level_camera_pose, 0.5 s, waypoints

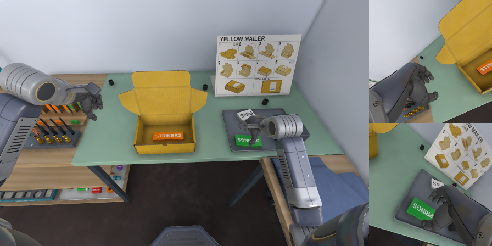R 273 584 398, 0 100 -1, 6 1 100, 60, tips 15 9 124, 21 84 125, 4 85 125, -13 85 122, -28 87 110. L -301 421 385, -1 100 1, 4 1 -100, 34, tips 15 -22 125, 21 -71 126, 4 -71 125, -13 -72 122, -27 -74 109. Base. Camera 1400, 0 78 62, 100 0 0
R568646349500600499506501600060t500500500i500500500m500500500r500500500l500500500 L425605346499600501504501400034t500500500i500500500m500500500r500500500l500500500 B500500500

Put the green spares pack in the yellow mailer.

R568654349500600500507500600061 Lt500500499m500501500r500501500 B500501500
